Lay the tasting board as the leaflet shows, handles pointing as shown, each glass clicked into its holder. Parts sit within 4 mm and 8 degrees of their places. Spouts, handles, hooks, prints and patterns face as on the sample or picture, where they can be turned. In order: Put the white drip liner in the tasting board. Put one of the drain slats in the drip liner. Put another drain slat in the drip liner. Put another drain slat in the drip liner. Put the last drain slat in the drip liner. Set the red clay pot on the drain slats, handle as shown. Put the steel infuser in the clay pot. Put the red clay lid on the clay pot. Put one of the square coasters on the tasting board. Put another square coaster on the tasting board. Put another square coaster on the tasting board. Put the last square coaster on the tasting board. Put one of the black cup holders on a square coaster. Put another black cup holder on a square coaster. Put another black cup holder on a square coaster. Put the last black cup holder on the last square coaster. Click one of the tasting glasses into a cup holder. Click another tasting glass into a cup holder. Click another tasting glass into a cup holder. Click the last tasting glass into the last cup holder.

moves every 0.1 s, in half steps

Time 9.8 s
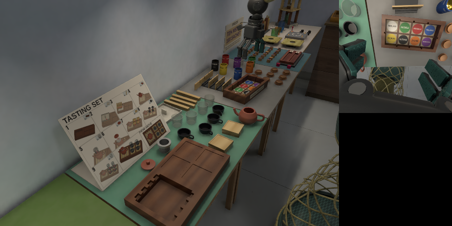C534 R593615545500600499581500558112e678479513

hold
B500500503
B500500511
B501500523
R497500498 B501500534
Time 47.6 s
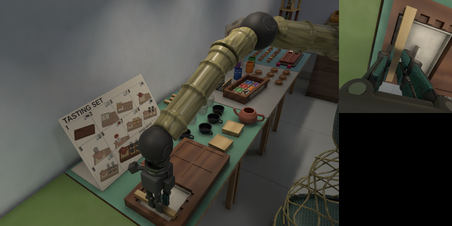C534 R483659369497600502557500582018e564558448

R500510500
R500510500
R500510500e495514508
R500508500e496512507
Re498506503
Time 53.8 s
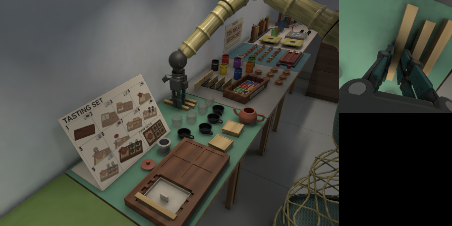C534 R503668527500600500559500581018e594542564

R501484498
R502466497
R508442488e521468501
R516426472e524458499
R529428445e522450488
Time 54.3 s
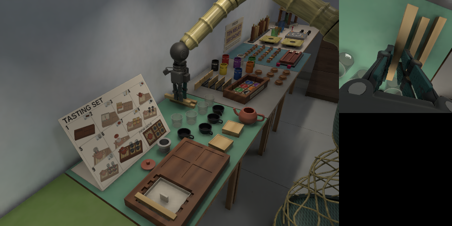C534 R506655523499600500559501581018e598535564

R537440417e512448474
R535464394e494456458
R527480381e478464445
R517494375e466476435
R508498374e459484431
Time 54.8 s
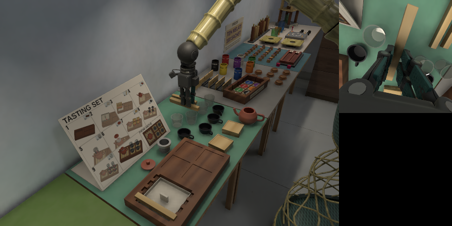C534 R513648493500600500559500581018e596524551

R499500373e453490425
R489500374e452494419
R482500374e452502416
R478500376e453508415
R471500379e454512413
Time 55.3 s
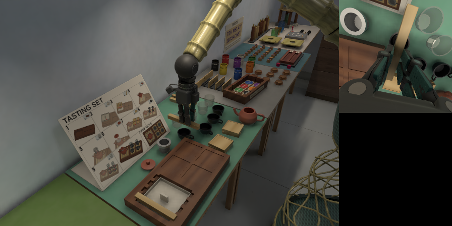C534 R509648459501600500559499581018e583523529

R468500379499498502500e456516410
R467500378e459520409
R465498377e460524407
R462500378e463528407
R461500380e467532404
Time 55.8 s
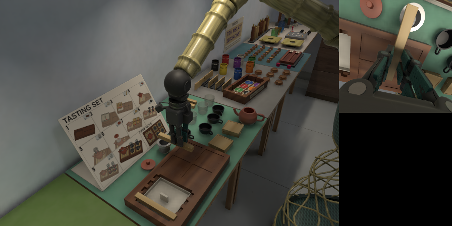C534 R500648426501600500558500581018e572529504

R463500381e469536404
R465500382e474538404
R466500380e479540400
R468502379e481544397
R472508384e485548402
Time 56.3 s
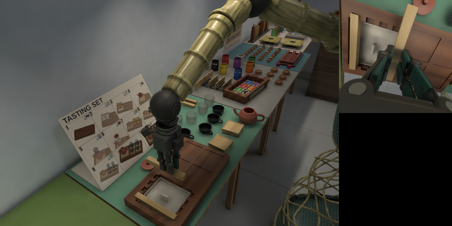C534 R491649394501600500558499581018e565540477

R476514389499498502500e490552405
R483524413e493550422
R490534439e495544442
R495530468e495530471
R499524487e496520488
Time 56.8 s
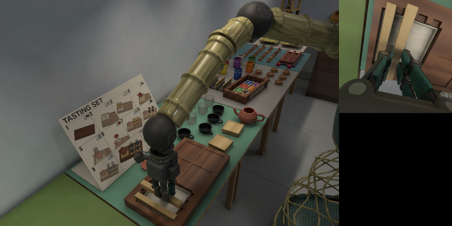C534 R488656376501600500558500582018e563552458

R499514497e497510498
R500510500
hold
hold
hold
R502500501
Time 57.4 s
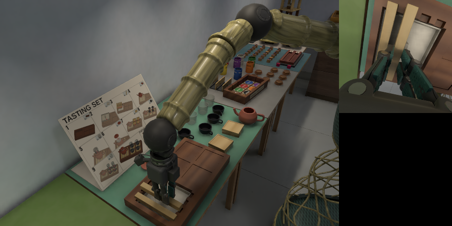C534 R488658376500600500558500582018e563554457

R502502501
R502506501
R502508501
R501510498
R500510500
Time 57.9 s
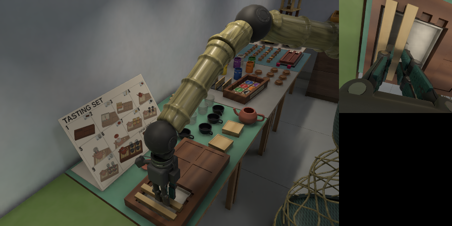C534 R488660376500600500558500582018e563555457

R500510500
R500508500
R500508500
R500506500
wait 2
R502502501
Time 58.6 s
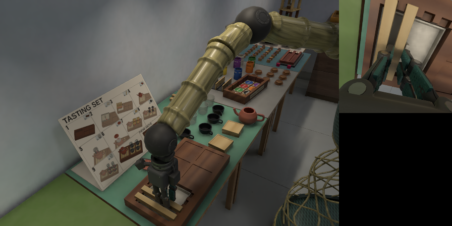C534 R488662376500600500558500582018e562556457

R503502502502500501510
R502502504502500501504
R501498503
R499484502
R501470510
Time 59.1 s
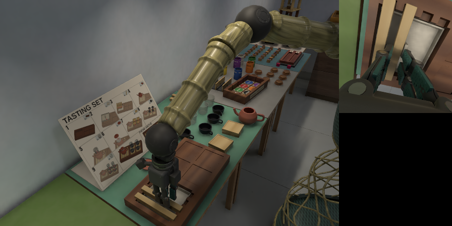C534 R488661376500600500558500582022e563555457

R506460539e503464543
R513460572e504450572
R516470601e508444591
R518484616e510450599
R519494625e512458603
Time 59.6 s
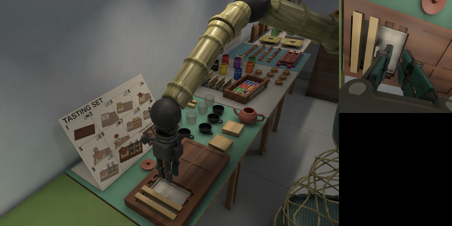C534 R491653396499600500558500582022e564542476

R521498630e515462605
R521502630e518468605
R519502629e521472600
R521502630e525476597
R521502630e528480597
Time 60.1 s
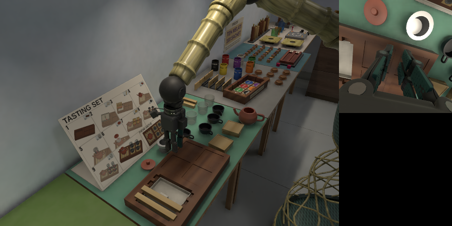C534 R496653431499600500558501582022e570533504

R519500629e531484596
R520502627e535486594
R519502629e538488592
R522502628e540492590
R522502628e541496588
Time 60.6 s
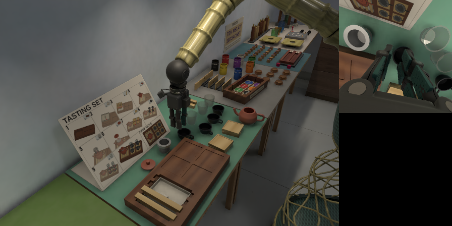C534 R501654463499600500558501582022e580529530

R519500629e544498586
R519502629e547500583
R522502628e549504582
R520502627e550506580
R518502626e551510576
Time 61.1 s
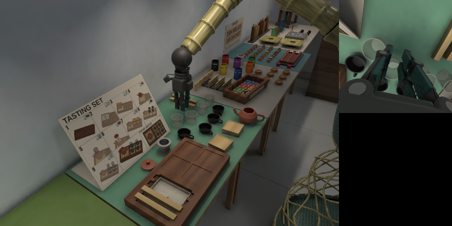C534 R507654501499600500558501582022e593530553

R518504623e550512570
R519508617e549516565
R516512601
R513516582
R506520547
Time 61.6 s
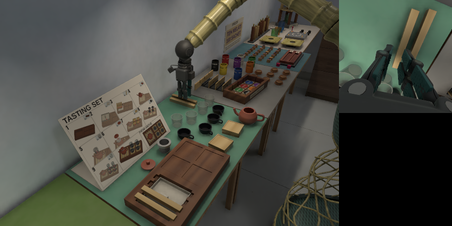C534 R511657531499600500558501582022e604534569

R502522516
R500514500
hold
hold
R501500498
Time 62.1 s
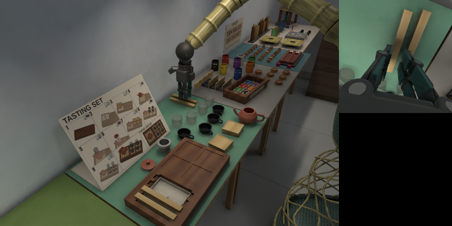C534 R511660533499600500558500582022e604535570

hold
hold
R499500497
hold
hold
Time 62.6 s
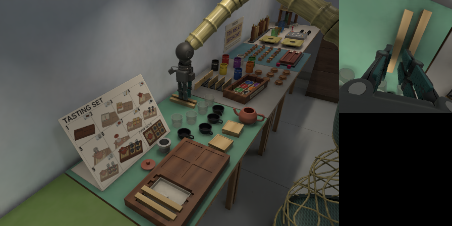C534 R511661533499600500558500582022e604535569

hold
R500514500e495514504
R500528500
R500536500
R500530500
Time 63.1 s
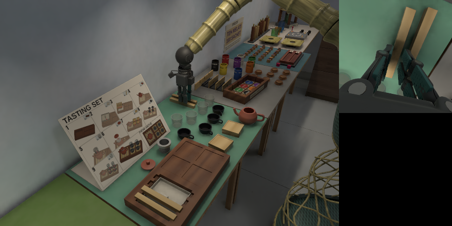C534 R511666533500600500558500582022e602538570

R501518498
R501508498
hold
hold
R501498498500500500492
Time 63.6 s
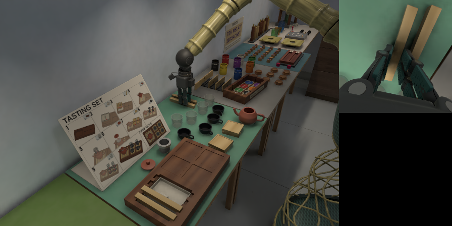C534 R511668533499600500558500582022e601539569

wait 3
R500504500
hold
hold
R500500500
hold
hold
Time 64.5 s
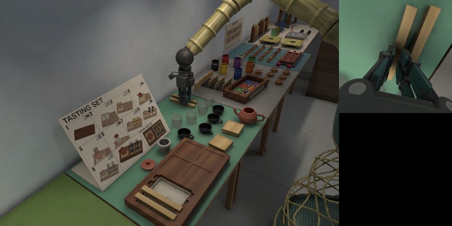C534 R511668533500600500558500582014e601539569

hold
R501500498500500500510
hold
hold
hold
R498496499
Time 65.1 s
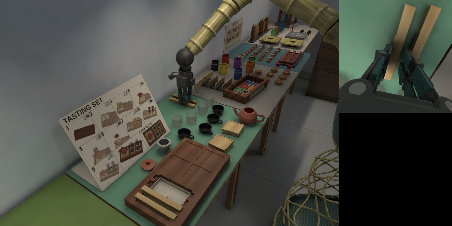C534 R511668533500600500558500582024e601539569

R500486500
R500472500
R501456498
R499454497
R498478499e507496504
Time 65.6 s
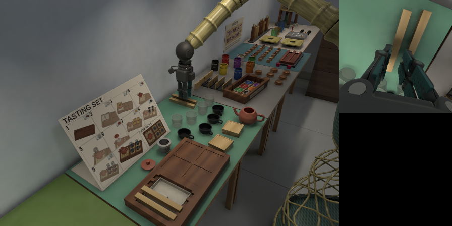C534 R511659532499600500558500582024e604535569

R500504500
hold
hold
hold
hold
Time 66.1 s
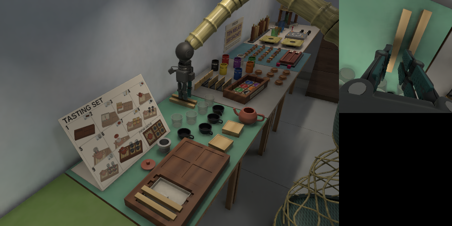C534 R511660532499600500558500582024e604535570

hold
hold
R500500500
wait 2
R499514497500500500504
R499528494
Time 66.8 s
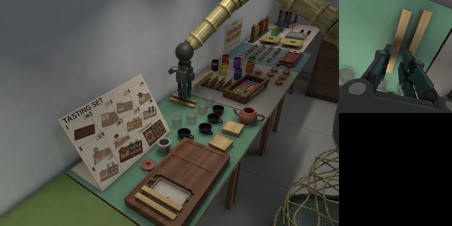C534 R511661533500600500558500582027e603536570

R499534494
R499530497
R501520498
R500510500
hold
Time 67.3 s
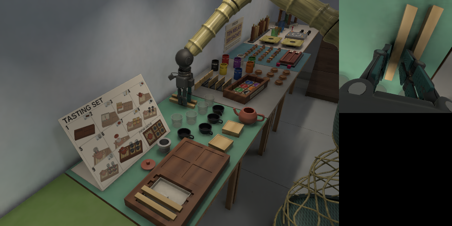C534 R511668532500600500558500582028e600539568

hold
R501498498500500500486
hold
hold
hold
hold
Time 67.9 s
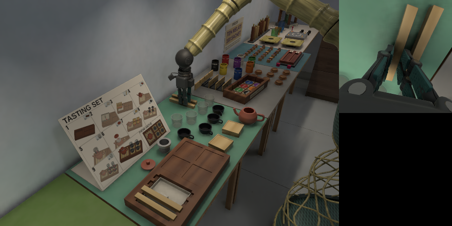C534 R511668532500600500558500582018e600539568

R500498500500500500494
hold
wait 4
R499498497
hold
hold
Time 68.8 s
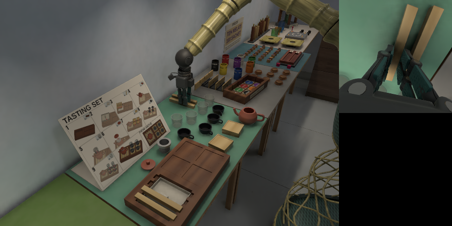C534 R511668532500600500558500582018e600539568

hold
R500484500e507496504
R501466498e513488506
R504440491e521472501
R507422478e524460496
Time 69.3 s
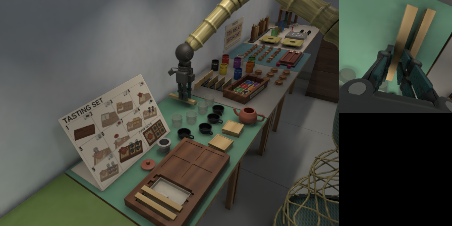C534 R511659531499600500558501582018e603536569

R512414453e520452487
R516422427e510448473
R518448402e491456459
R514472383e475466446
R507492376e460476436
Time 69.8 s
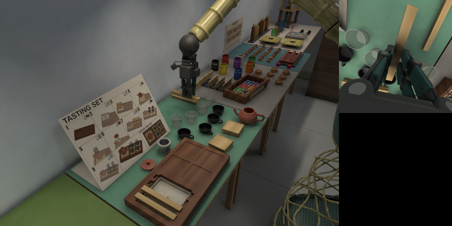C534 R515645507500600500558500582018e604523560

R504502376e454484432
R497506376e450490427
R489508376e447496423
R483506375e448500419
R481506375e447504416
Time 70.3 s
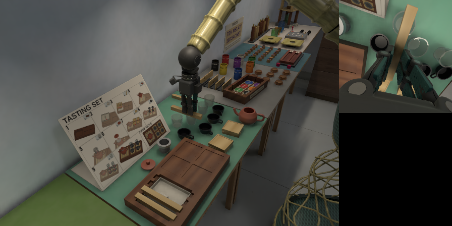C534 R513646473500600500558500582018e590520539

R477506378e450508415
R473504380e452512412
R470506381e455516411
R468506379e456520410
R468508379e459524409
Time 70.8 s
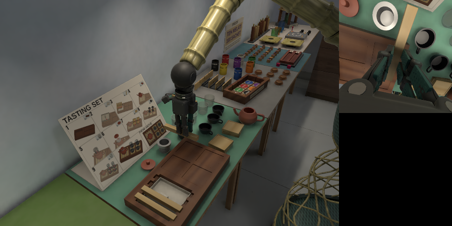C534 R506648444501600500558499582018e577524515

R468506379e463528407
R468506379e465532406
R467506381e470534407
R468506379e473538406
R470506381e476540404
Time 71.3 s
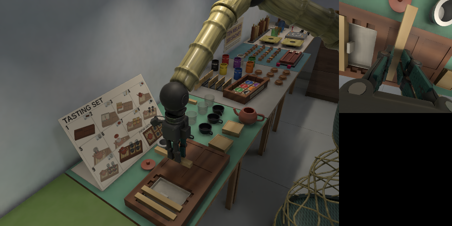C534 R497650408501600500558499582018e568533489

R472508384e481542404
R477512392e486542408
R482516410e490540424
R488518430e492536442
R493520460
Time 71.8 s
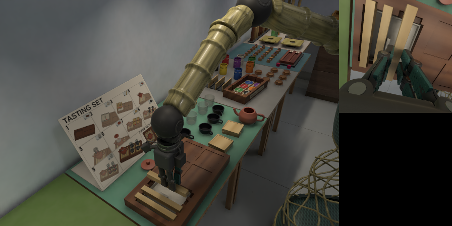C534 R493654383501600500558499582018e564545466

R498520484
R499512497
R500506500
hold
hold
hold
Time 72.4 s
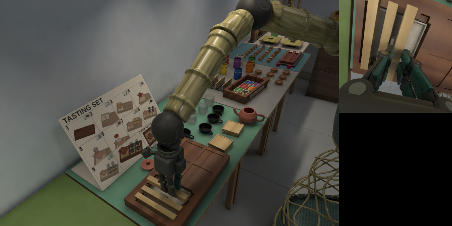C534 R493657382500600500558500582018e564547464

hold
R500500500
hold
R499502502
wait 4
R503502499
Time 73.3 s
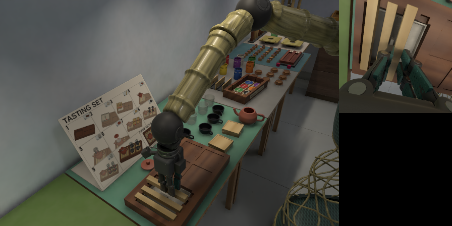C534 R492657382500600500558500582018e564548464

R504506498
R504510498
R500510500
R500510500
R500510500
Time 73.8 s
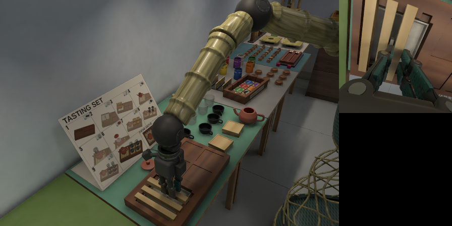C534 R493659382500600500558500582018e563549464

R502510501
R502510501
hold
hold
hold
hold
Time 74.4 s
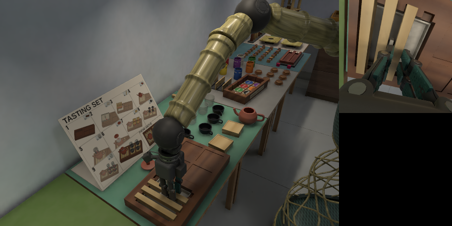C534 R493661382500600500558500582018e563549463

hold
R502500501500500500510
R502500501500500500504
R502498501
R501486503
R502472508
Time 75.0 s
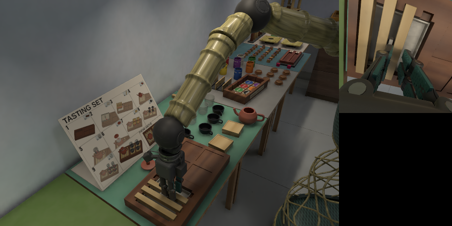C534 R493661383500600500558500582022e563549464

R504462534e506470535
R509460563500500500508e509458560
R512470591e511454579
R514480607e513456590
R517492618e515464595
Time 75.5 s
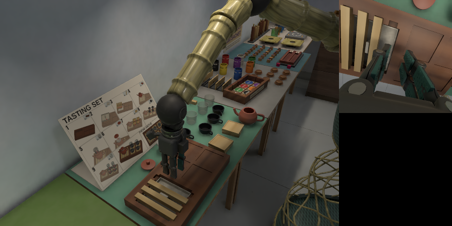C534 R495653398500600500558501582030e566538480

R516498622e516468596
R518502623e517474595
R518502623e521476592
R519502622e523482589
R519502622e528484589
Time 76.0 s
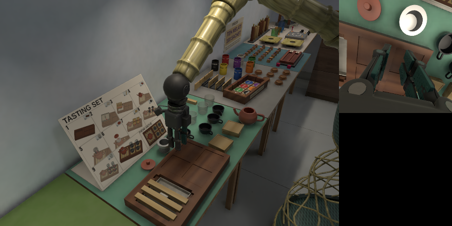C534 R500653434500600500558501582030e572530506

R517500621e531486589
R517502621e532490587
R517502621e534492587
R516502622e538494584
R517500621e539498583
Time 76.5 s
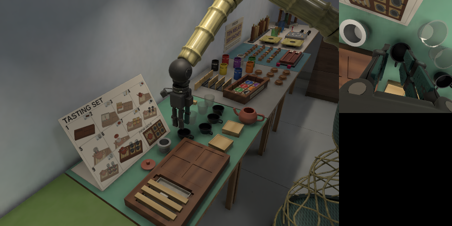C534 R504653467500600499558501582030e581527530

R519502622e542500582
R517502621e544502579
R517502621e545504577
R517502621e547508575
R517502621e549508572
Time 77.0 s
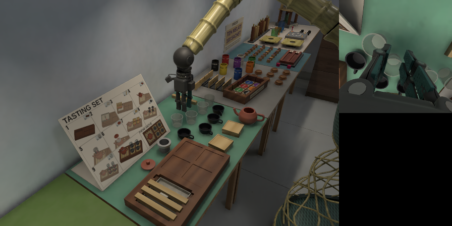C534 R509654500500600499558501582030e593528553

R519502622e551512569
R518502619e550514566
R518504616e548516562
R514506607e542518553
R512512591e534520543
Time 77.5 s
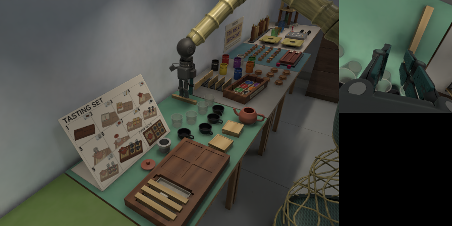C534 R513655532500600499558501582030e607532571

R512518570e523518531
R506522539e507514514
R503522514e496510502
R500514500e494506498
hold
